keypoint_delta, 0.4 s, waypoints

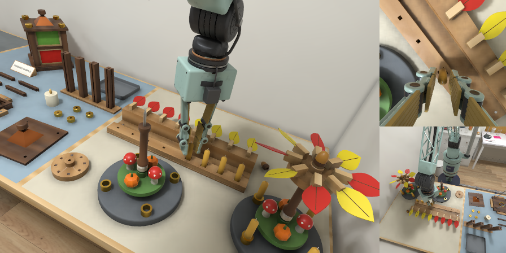R 69 439 532, 0 100 0, 94 0 34, 25. Camera 512, 9 58 81, 99 -15 0

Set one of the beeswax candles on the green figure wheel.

R500497500516500506484500494
